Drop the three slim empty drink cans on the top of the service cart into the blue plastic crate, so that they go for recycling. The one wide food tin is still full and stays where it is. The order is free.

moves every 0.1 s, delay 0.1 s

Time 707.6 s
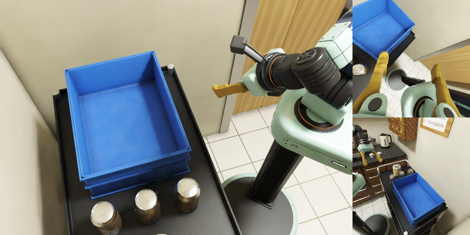C556 R533632368466571562572477565100e590582366

hold
R495506492498495500500
R487515480495486499500
R480523469493478500500
R475527462491473501500
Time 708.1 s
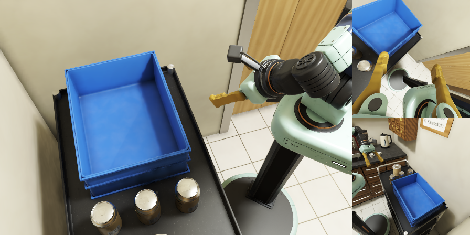C556 R529636363459574554563480575100e589582366

R473529458491470502500
R472530457491468503500
R472530457492468505500
R473528457492469507500
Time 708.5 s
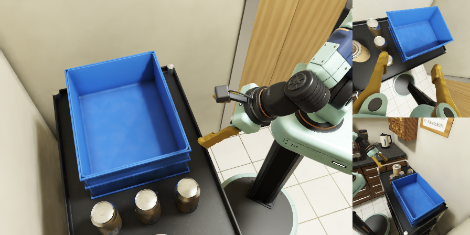C556 R518649346440576524527491596100e587582364

R478525462493472507500
R484520469495477505500
R491514480497485503500
R497506491
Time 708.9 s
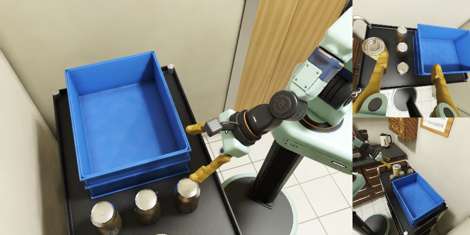C556 R509659332430571496492498600100e581583359

hold
hold
R500499500499500500500
hold
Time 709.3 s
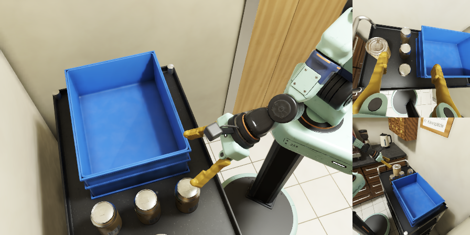C556 R509659331430571493489499599100e579583358

hold
R500501500
R500504500e500504500
R500511500e500511500
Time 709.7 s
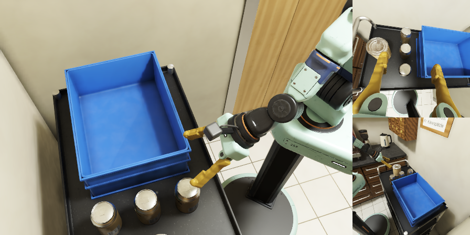C556 R509660330430571492489500599100e579583358

R500518500e500518500
R500524500e498522499
R500527500e497523498
R500526501e497523498
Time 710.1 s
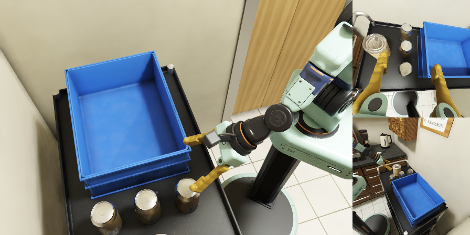C556 R508668330430571492489500599100e579589358

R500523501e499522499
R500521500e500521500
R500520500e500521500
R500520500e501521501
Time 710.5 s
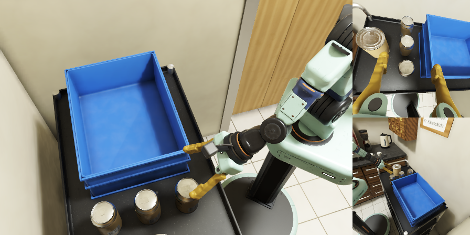C556 R508678331430571492489500599100e578599357

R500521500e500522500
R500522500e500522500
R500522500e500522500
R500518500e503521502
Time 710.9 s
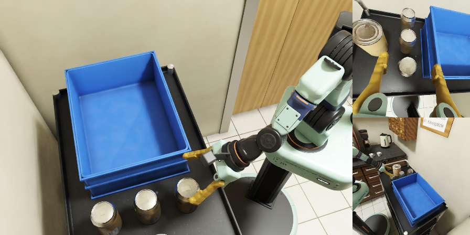C556 R508687331430571492489500599100e578608357

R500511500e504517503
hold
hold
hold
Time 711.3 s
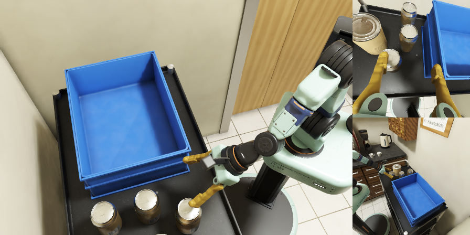C556 R509691331430571492489500599100e580615358

hold
R503500492500497500500
R507500483500493500500
R510500478500491500500
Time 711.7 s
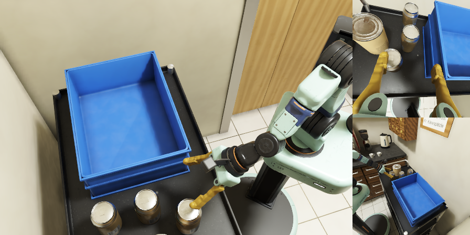C556 R509691328430571490486500599100e580614358

R510500477500491500500
R509500480500492500500
R507501485500494500500
R503501492499496500500
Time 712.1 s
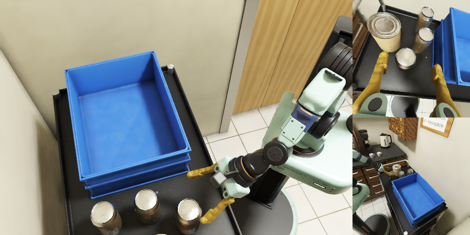C556 R513691320431571483475499597100e580614357

R501500497
hold
hold
hold
R494511498
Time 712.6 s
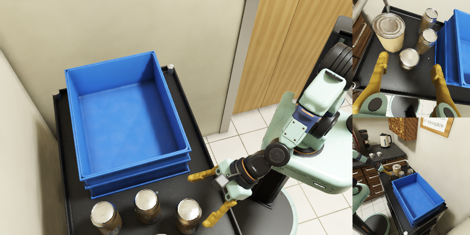C556 R514691318432571480472500596100e580614356

R489523496
R487529495
R487530495
R488527496
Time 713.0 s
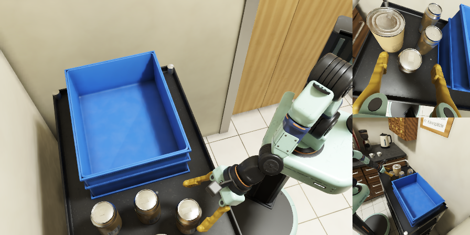C556 R510699317432571480472500596100e573617351

R490522497500500500460
R493516498500500500460
R495512499500500500460
R497506499
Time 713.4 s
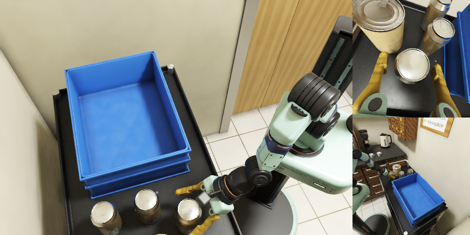C556 R506708316432571481473500596100e565622344

hold
R500500500500500500476
hold
hold
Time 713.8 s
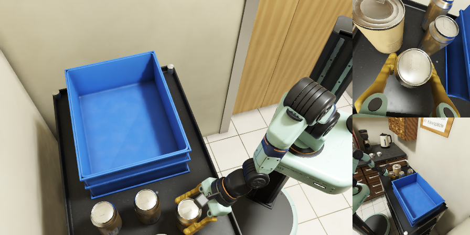C556 R505710315432571481473500596064e564624343

hold
R500500500500500500495
hold
hold
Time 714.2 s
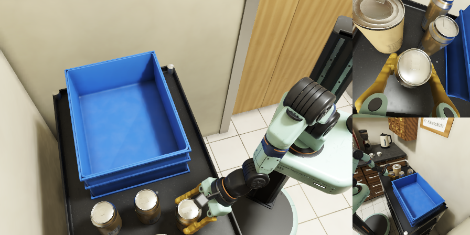C556 R505710315432571481473500596063e564624343

R500486503
R499472506500501500500
R497462511500502500500
R496459515500503500500
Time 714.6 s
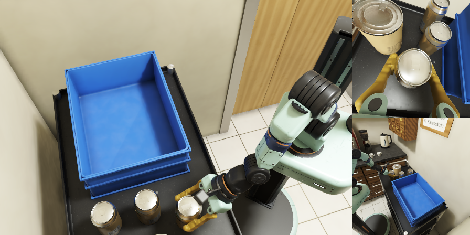C556 R505704316432571481473500596062e567620347

R494458518500505500500
R492459520501506500500
R490460522501506500500
R486460525500507501500
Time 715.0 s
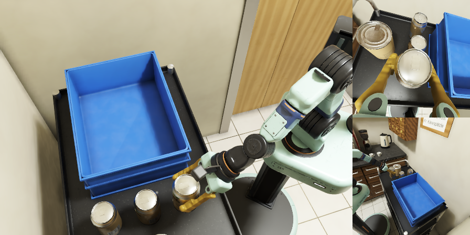C556 R503687324431571485479500598062e577615357

R483462527500508501500
R481468527501508500500
R484477522501506500500
R490488512
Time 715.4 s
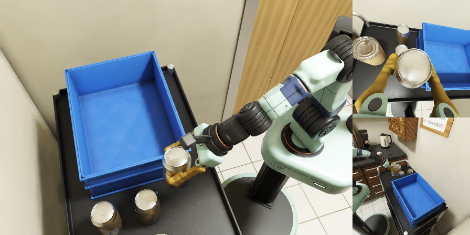C556 R497672334430571492489500599062e581614361

hold
R500500500500501500500
hold
R500500500
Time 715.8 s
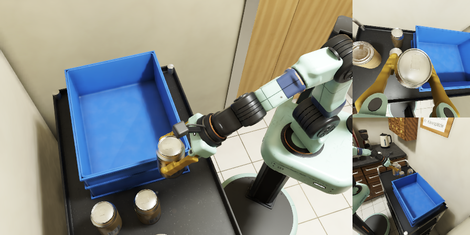C556 R494669337430571494492500600062e581614361

R499499501
R491495510500503500500
R482490522500506500500
R474491532500509500500
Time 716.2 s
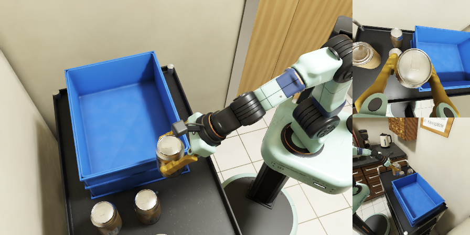C556 R493668339430571495493500600062e580614361

R469495539501511501500
R466502542501511501500
R467509542501511501500
R468516541501510501500
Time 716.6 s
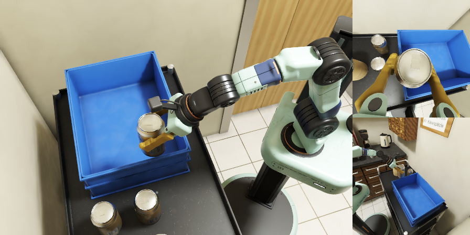C556 R481666354430571504507500600062e571616361

R469521539501509501500
R470526536500508501500
R470529533500508501500
R471532530501507501500
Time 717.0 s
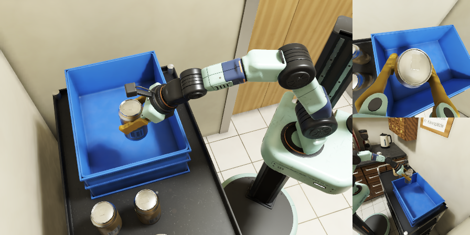C556 R468675370431572513519500598062e558622364

R472535529501506501500
R474535527501505501500
R476534526500505501500
R479532522500504501500
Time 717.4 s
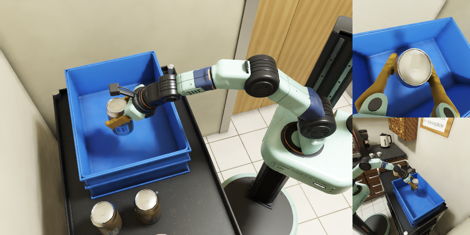C556 R456689382433571520528500596062e545634367

R482530518500503501500
R487526514501503501500
R491523509
R495518505
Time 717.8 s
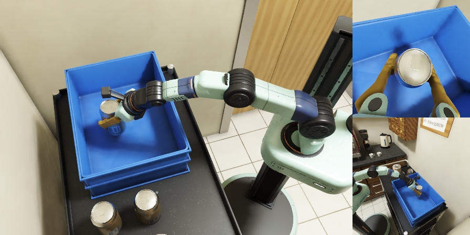C556 R449702390434571523533500594062e537648371

R498513502500500500519
R499508501
hold
hold
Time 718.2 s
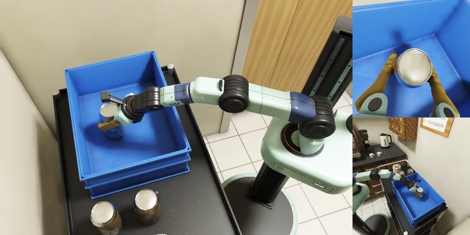C556 R447708391434571524533500594063e535653371

hold
hold
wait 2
R508490496
R518479492
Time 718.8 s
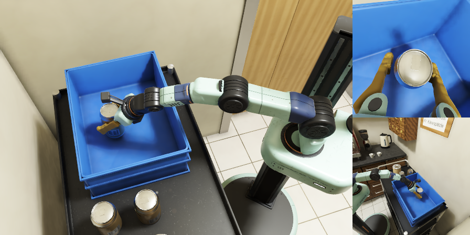C556 R447708391434571524533500594081e535654371

R528472485500498501500
R534470477500496501519
R536471469500495501500
R535474463500493500500
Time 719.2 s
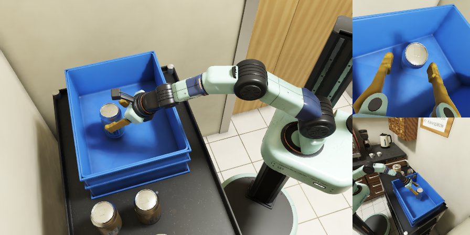C556 R457698386432570522531500595081e544636368

R533478458501491500500
R532481455501490500500
R533485454500490500500
R534488454499490501500
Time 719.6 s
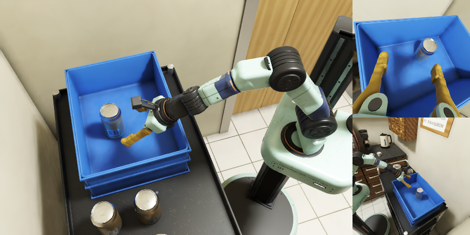C556 R471687369428568515519499598100e558622363

R535492454499490501500
R535497453500489500500
R533502451500488500500
R529508450499487500500
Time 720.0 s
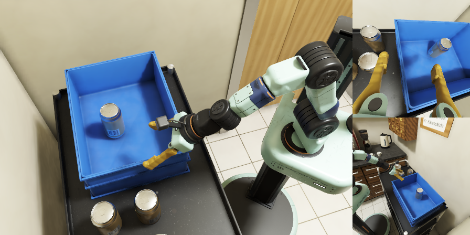C556 R485682350426567504505500600100e571616359

R521514452499487500500
R512519457499488500500
R502519467499491500500
R496516478499494500500
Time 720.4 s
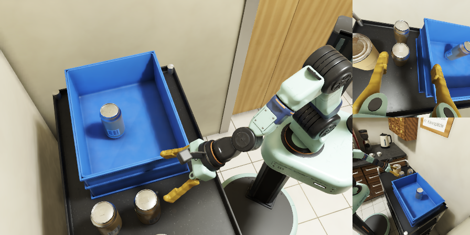C556 R494687330425566491488500599100e572616355

R496509489
hold
hold
hold
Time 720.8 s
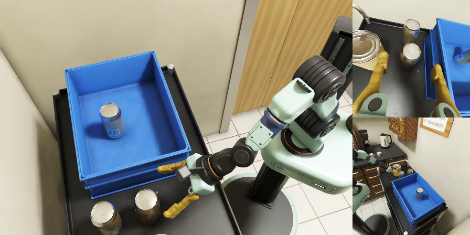C556 R493691324425565487483500599100e569618352

hold
R491510498
R482521497
R477528496
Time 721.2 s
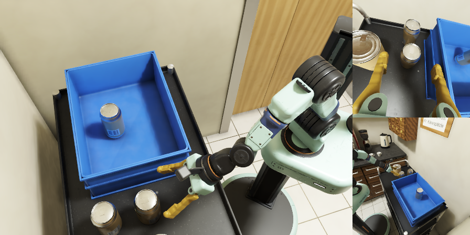C556 R492693324426565487483500599100e567619351

R477529495
R479526496
R483521497500500500460
R488516498500500500460
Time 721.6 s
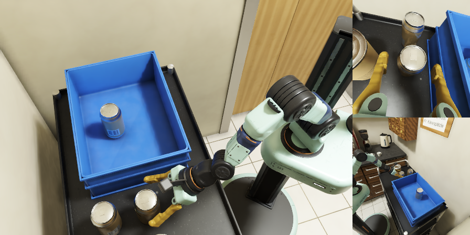C556 R482704322426566487483500599100e556627346

R491511498500500500460
R495506499
hold
R500500500500500501473
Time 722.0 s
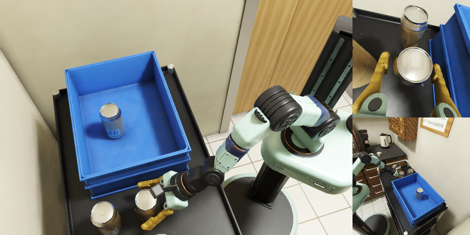C556 R478710322426566487483500599086e551632345

hold
hold
hold
hold
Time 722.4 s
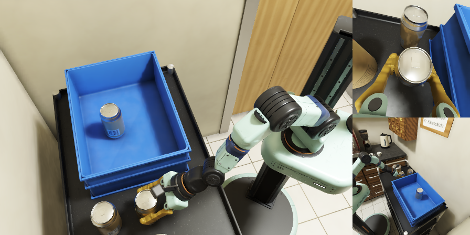C556 R478710322425565487483500599063e551632345

hold
R499487500
R499473501
R499463502
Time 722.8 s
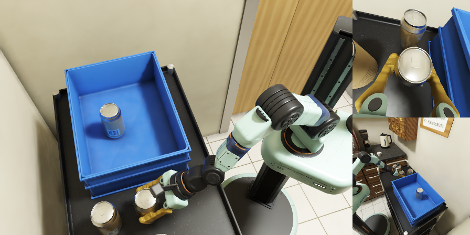C556 R478706322425565487483500599062e552631345

R499460503500501500500
R498459504500502500500
R498460505500502500500
R497458509501503500500
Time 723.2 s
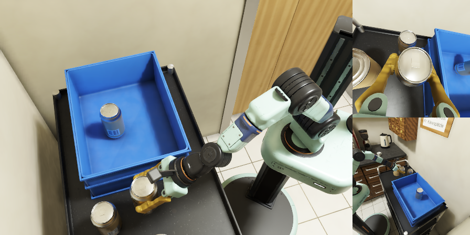C556 R478689323425565489485500599062e559624349

R495455513501504500500
R495460516500504500500
R495468518500504500500
R495481514500504500500
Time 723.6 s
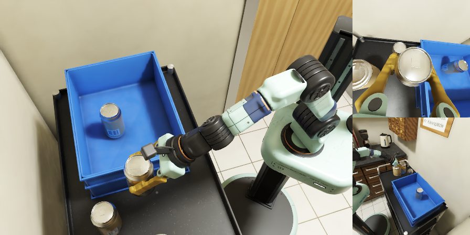C556 R476672329425565492490500600062e565620353

R497492506
R499499501
hold
hold
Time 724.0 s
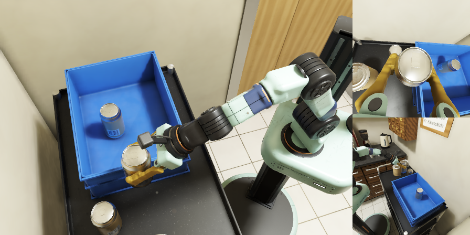C556 R475668331425566495493500600062e565619355

R495492516500504500500
R490486534500509500500
R486490547500512500500
R483499553501514500500
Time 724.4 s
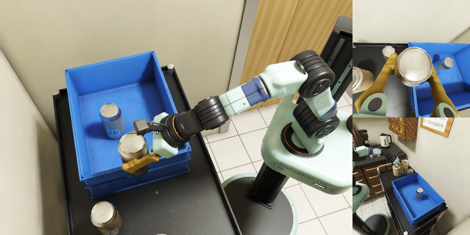C556 R473665340425566500501501600062e565619356

R483512554501514500500
R485523550501513500500
R487534543501511501500
R489542536501509501500
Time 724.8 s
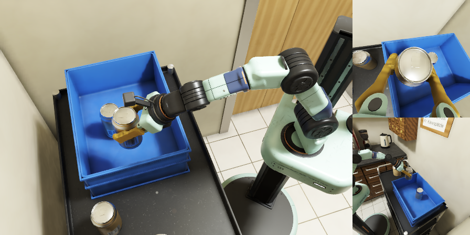C556 R466671362426566514519500598062e560621360

R492547529500508500500
R494549524500506500500
R495546518500504500500
R496542513500503500500
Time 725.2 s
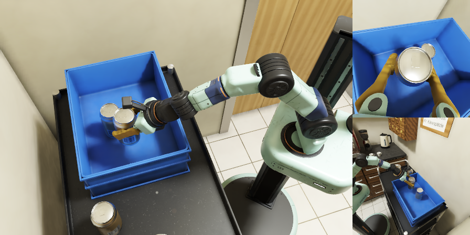C556 R463691374428566522529500596062e551627363

R498535509500503500500
R499529506
R500522503
R501516501500500500519
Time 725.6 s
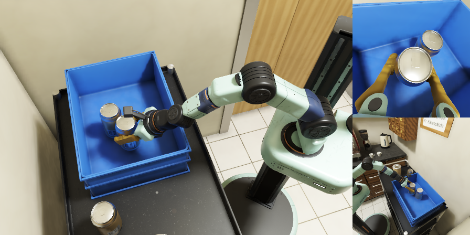C556 R461705378428565524532500595062e545634364

R501509500
hold
hold
hold
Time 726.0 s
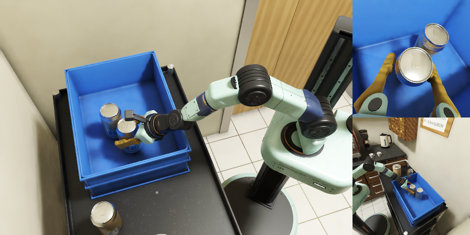C556 R462708378428565524532500595081e543637364

hold
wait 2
R508490497
R516479494500499500500
R522469488500498501500
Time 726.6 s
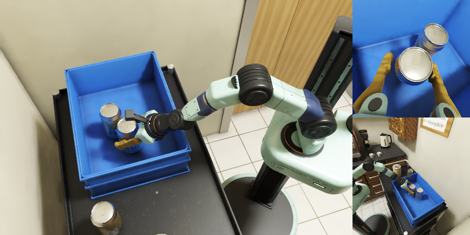C556 R463707377428565524532500595082e544635364

R524464481500496501519
R520464470501493501500
R515468461501490501500
R510475453500488502500
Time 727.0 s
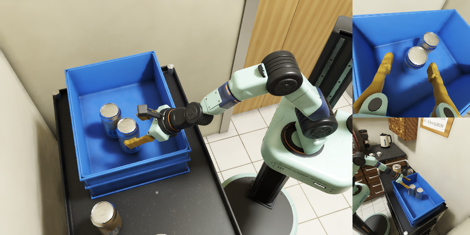C556 R472692369426564520526500597082e556624361

R507481448500487502500
R505488445500486502500
R503494443500485502500
R501501443499486502500
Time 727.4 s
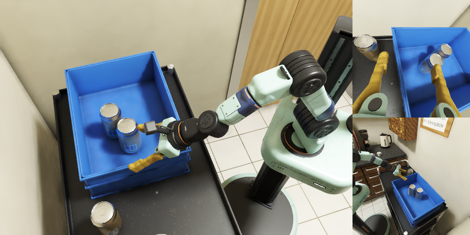C556 R475684348421561507509499600100e563620357

R498506444499487501500
R494512449499488501500
R489515457500490501500
R487514469499494501500
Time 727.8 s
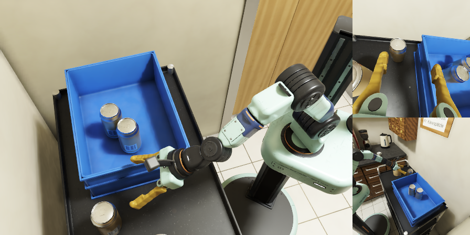C556 R474686326420560493491500600100e560623350

R487511481499496501500
R492506490
hold
hold
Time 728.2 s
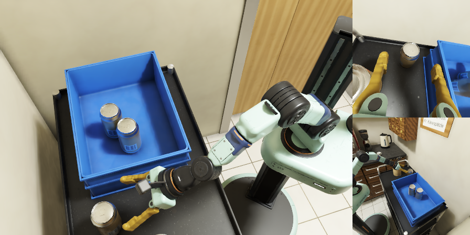C556 R470691317420559488485500599100e554629345

hold
hold
R489510498
R479521497
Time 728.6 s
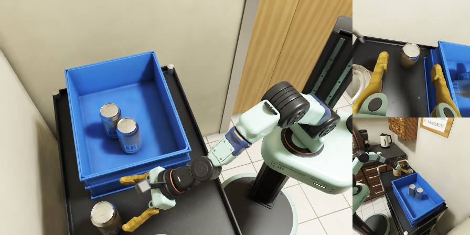C556 R470691316420559488485500599100e554629345

R473528496
R472529495
R475526495
R479521496500500500460
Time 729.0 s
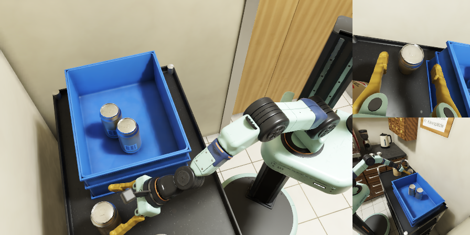C556 R460701315420559488485500599100e546641343

R484515497500500501460
R488511498500500501460
R493506499
hold
